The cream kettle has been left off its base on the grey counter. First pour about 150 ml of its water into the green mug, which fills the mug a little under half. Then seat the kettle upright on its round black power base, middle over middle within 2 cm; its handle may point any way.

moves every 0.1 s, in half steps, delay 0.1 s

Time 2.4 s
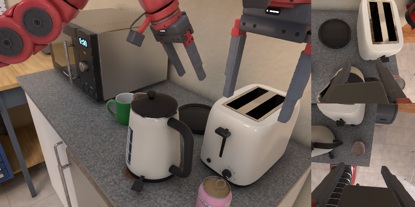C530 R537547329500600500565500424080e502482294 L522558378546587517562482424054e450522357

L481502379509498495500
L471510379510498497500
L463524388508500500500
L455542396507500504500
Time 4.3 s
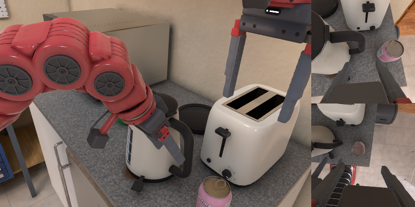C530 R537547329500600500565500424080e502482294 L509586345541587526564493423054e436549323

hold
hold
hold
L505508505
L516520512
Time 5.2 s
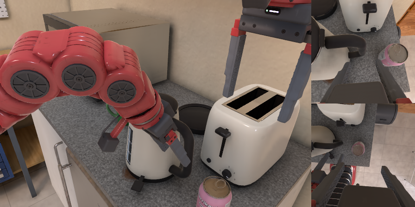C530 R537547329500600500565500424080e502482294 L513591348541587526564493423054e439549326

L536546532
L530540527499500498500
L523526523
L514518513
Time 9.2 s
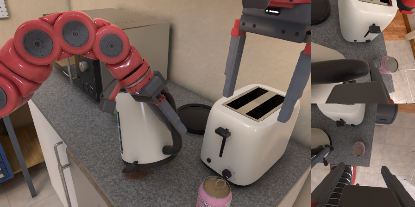C530 R537547329500600500565500424080e502482294 L514581359558581501555461426024e433550343

L492426546473504478500
L493420550473506478500
L492414552473508478500
L490410553472510481500
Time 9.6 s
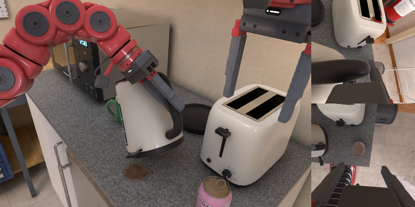C530 R538547329500600500565500424080e502482294 L513572365568572487548442434023e429548354

L485416550472510481500
L481426545474510482500
L477446537474508482500
L479458535477504484500
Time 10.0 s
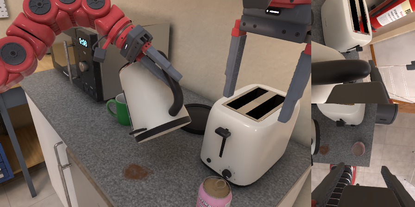C530 R538547329500600500565500424080e502482294 L512558375576556467534422447023e426544370

L478476531477502486500
L478484531477498486500
L478492531477498486500
L479496529478496487500
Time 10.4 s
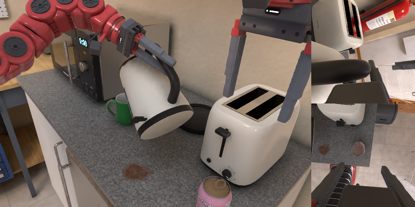C530 R538547329500600500565500424080e502482294 L510553381581541458524412459023e421545378

L480492526483498490500
L483492521485498492500
R495496497 L488490516490498494500
L491490511493498496500
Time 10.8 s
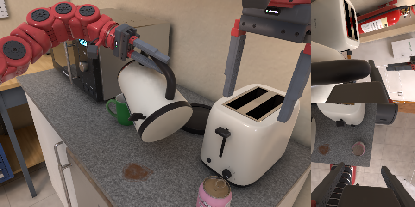C530 R537547329500600500565500424080e502482294 L507554386584529455517406471023e415549383

hold
hold
hold
hold
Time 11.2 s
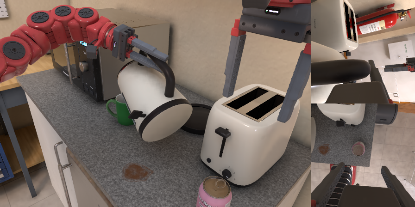C530 R537547329500600500565500424080e502482294 L506553388585527455516405474023e414549384

hold
L495492497
hold
hold
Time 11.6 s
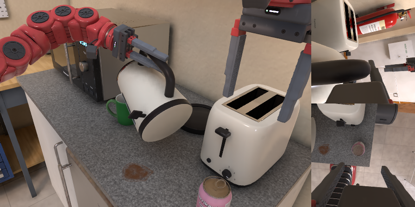C530 R537547329500600500565500424080e502482294 L506553387585527455516405474023e414549384

L495492497
hold
hold
hold
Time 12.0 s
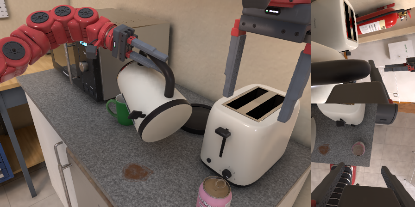C530 R537547329500600500565500424080e502482294 L506553387585527455516405474023e414550384

hold
hold
hold
hold
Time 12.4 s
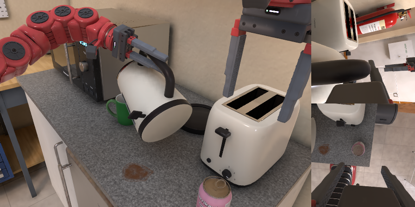C530 R537547329500600500565500424080e502482294 L506553387585527455516405474023e414550384

hold
hold
hold
hold
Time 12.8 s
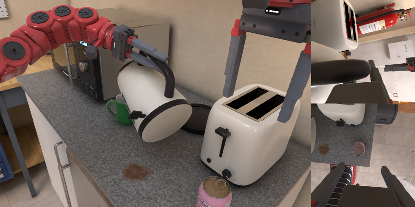C530 R537547329500600500565500424080e502482294 L506553387585527455516405474023e414550384

hold
hold
hold
hold
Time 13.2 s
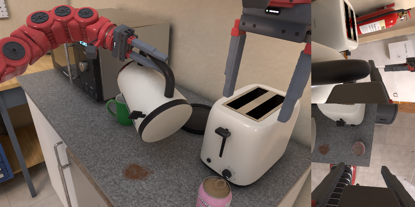C530 R537547329500600500565500424080e502482294 L506553387585527455516405474023e414550384

hold
hold
hold
hold
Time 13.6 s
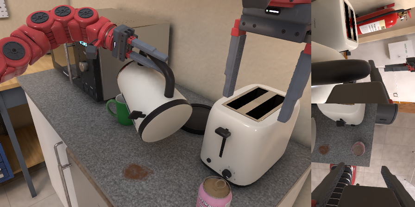C530 R537547329500600500565500424080e502482294 L506553387585527455516405474023e414550384

hold
hold
hold
hold
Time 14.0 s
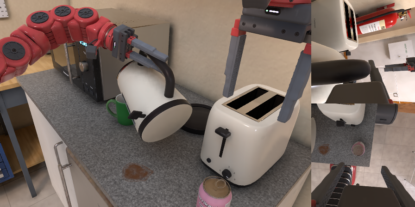C530 R537547329500600500565500424080e502482294 L506553387585527455516405474023e414550384

L491492507497500497500
L486492518492498494500
L481490528489498491500
L478488533488498493500
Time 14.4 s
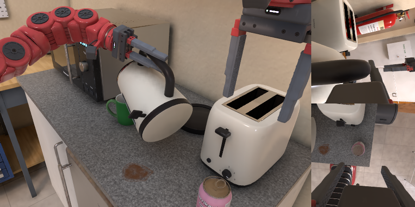C530 R538547329500600500565500424080e502482294 L506553388586524454514404476023e413550385

L478484533490498493500
L479480531490496493500
L483482521492496492500
L488486516490498493500
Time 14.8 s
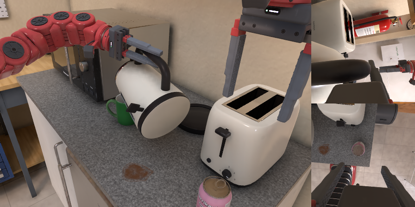C530 R537547329500600500565500424080e502482294 L503552394587517454510402483023e409551390

L491486511492498494500
L491486513492498494500
L489486511493498496500
L491484511492498492500
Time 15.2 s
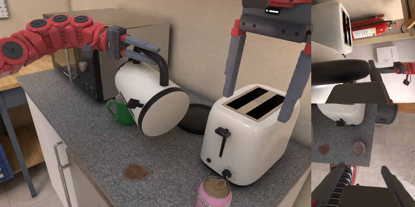C530 R537547329500600500565500424080e502482294 L502551397588512455508401488023e407552392

L488484510492498494500
L490484509492498494500
L490484509492500494500
L491484511492500494500
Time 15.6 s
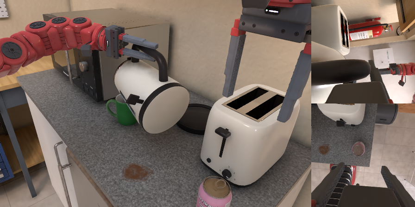C530 R537547329500600500565500424080e502482294 L501550399589507456504400492023e406553393

L491484511492498494500
L489484511492498494500
L488482510492498494500
L490484509492498494500
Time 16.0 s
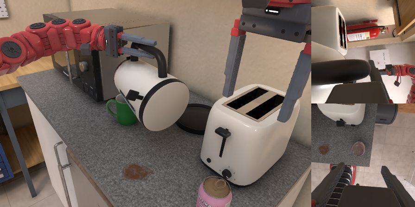C530 R537547329500600500565500424080e502482294 L500548401590503456501400497023e404553395

L492484508493498496500
L493486504494498493500
L494490502
L496492499497500497500
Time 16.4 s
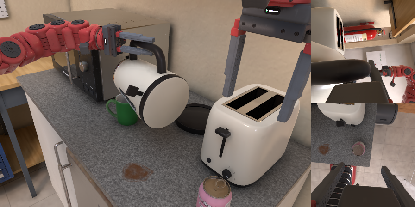C530 R537547329500600500565500424080e502482294 L499547403590499457499400500023e403553396

hold
hold
hold
hold
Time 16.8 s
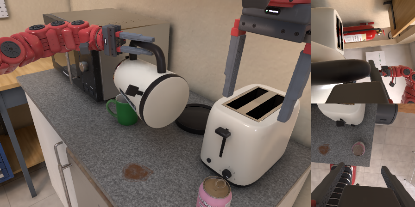C530 R537547329500600500565500424080e502482294 L499547404590499457499400501023e403553396

hold
hold
hold
hold
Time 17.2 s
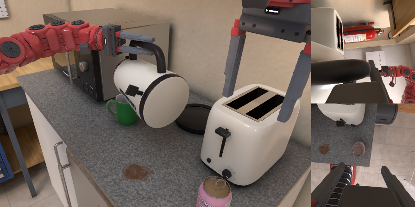C530 R537547329500600500565500424080e502482294 L499547404590499457499400500023e403553396

hold
hold
hold
hold
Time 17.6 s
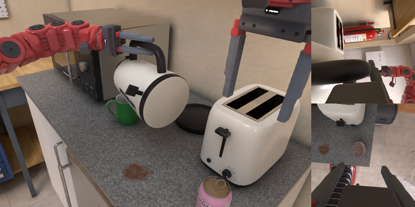C530 R537547329500600500565500424080e502482294 L499547404590499457499400501023e403553396

hold
hold
hold
L496492495
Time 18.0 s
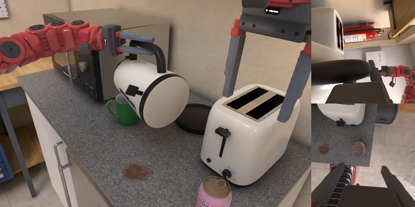C530 R537547329500600500565500424080e502482294 L499547404590499457499400501023e403553396

L501496487502502501500
L506504478507504504500
L513512463515506508500
L518518452522506511500
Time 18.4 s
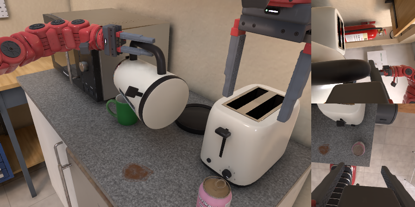C530 R537547329500600500565500424080e502482294 L499548402590502456501400498023e404553396

L520518447525506514500
L520518445525506514500
L516508454520506511500
L511500466515504508500
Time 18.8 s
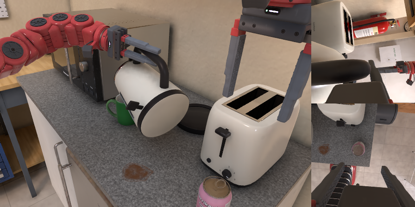C530 R537547329500600500565500424080e502482294 L503552394587517455511402483023e409551390

L505494480509502504500
hold
L496492495
hold
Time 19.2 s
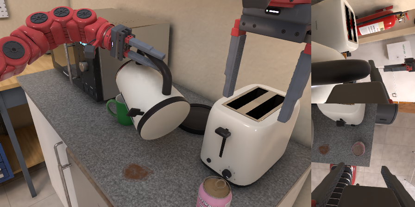C530 R537547329500600500565500424080e502482294 L505553390586525455515404475023e413550386

hold
hold
hold
hold
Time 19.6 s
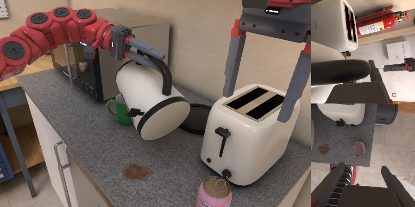C530 R537547329500600500565500424080e502482294 L505553390586525455515404476023e412550386

hold
hold
hold
hold
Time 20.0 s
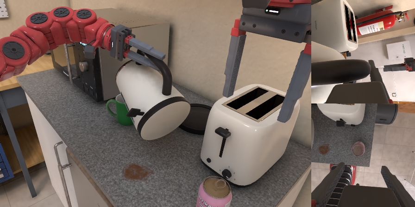C530 R537547329500600500565500424080e502482294 L505553390586525455515404476023e413550386

hold
hold
hold
hold
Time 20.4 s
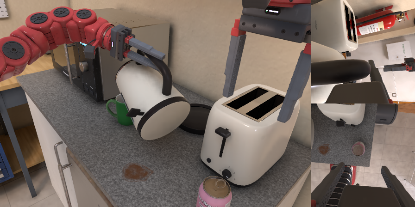C530 R537547329500600500565500424080e502482294 L505553390586525455515404475023e412550386

hold
hold
hold
hold
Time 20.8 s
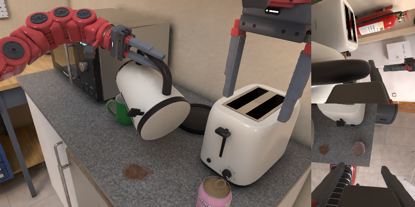C530 R537547329500600500565500424080e502482294 L505553390586525455515404475023e412550386

hold
hold
hold
hold
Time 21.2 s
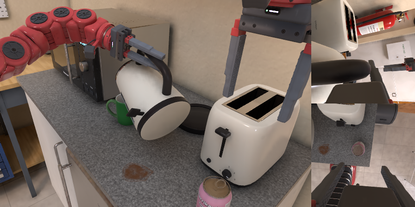C530 R537547329500600500565500424080e502482294 L505553390586525455515404476023e412550386

hold
hold
hold
hold
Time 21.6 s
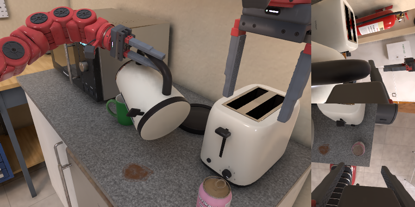C530 R537547329500600500565500424080e502482294 L505553390586525455515404476023e412550386

hold
hold
hold
hold
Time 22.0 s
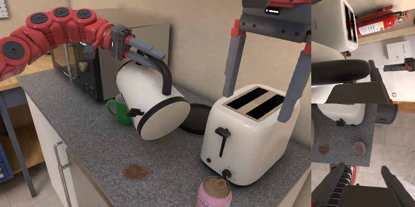C530 R537547329500600500565500424080e502482294 L505553390586525455515404476023e412550386

hold
hold
hold
hold
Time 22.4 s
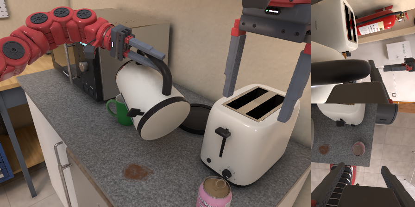C530 R537547329500600500565500424080e502482294 L505553390586525455515404476023e412550386

hold
hold
hold
hold
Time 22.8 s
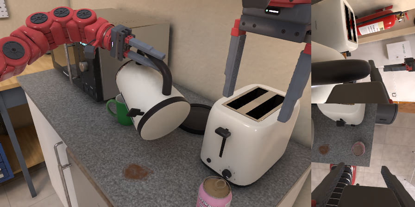C530 R537547329500600500565500424080e502482294 L505553390586525455515404476023e412550386

hold
hold
hold
hold
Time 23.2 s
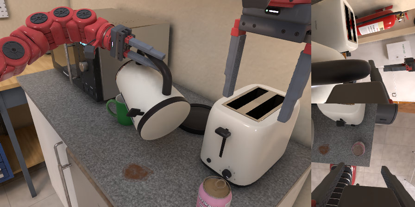C530 R537547329500600500565500424080e502482294 L505553390586525455515404476023e412550386

hold
hold
hold
hold
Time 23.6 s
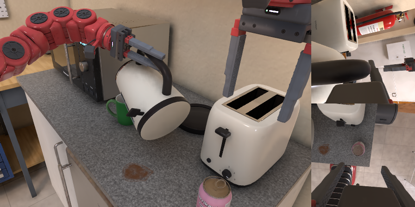C530 R537547329500600500565500424080e502482294 L505553390586525455515404476023e412550386

hold
hold
L500492494504500501500
L505492488510500506500
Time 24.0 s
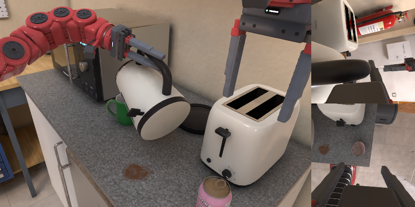C530 R537547329500600500565500424080e502482294 L505553390586525455515404476023e412550386

L514494475518502512500
L519496466525504514500
L525500462531510516500
L525508464534514518500
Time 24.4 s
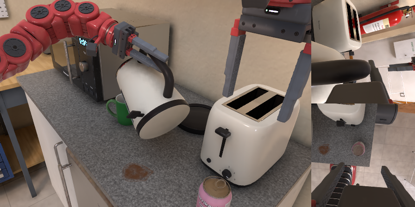C530 R537547329500600500565500424080e502482294 L507554387583535457521408466023e417547383

L524518468534520518500
L520526474535522515500
L514530477535524513500
L509532479535526513500
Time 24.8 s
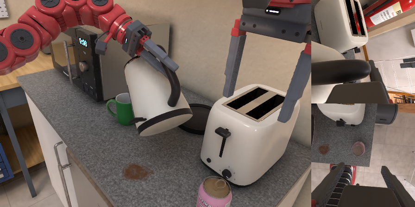C530 R537547329500600500565500424080e502482294 L512557381574552457525420446023e424540383

L503532482534528511500
L497536480534530511500
L493536481534528509500
L486538479535530507500
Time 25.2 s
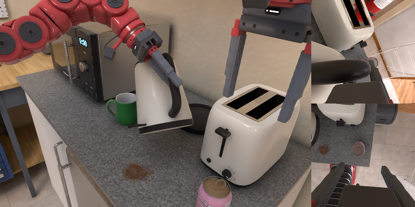C530 R537547329500600500565500424080e502482294 L514564378564563457520431430023e429536384

L479540477535530505500
L475540476537530504500
L472540475538528502500
L468542474539528499500
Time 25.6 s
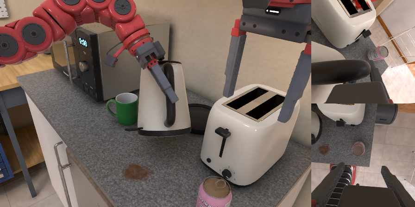C530 R538547329500600500565500424080e502482294 L512572374554574459509447416023e433536379

L463546473539526499500
L463550471541526497500
L462554467543524496500
L462558469542522495500
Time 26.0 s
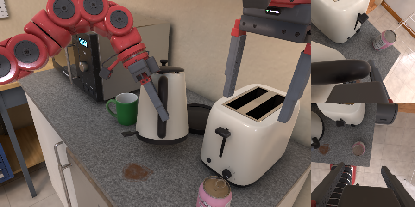C530 R537547329500600500565500424080e502482294 L507582369547582469493469405023e433543368

L466558468540516495500
L475552476536512494500
L483544482528506494500
L489534491518504497500
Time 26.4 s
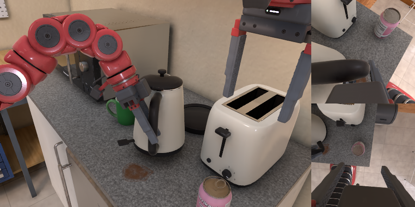C530 R537547329500600500565500424080e502482294 L501593363547586482482489402024e428553355

L491526496
L494516502506500498500
L495510504504500499500
L496506499500500500500
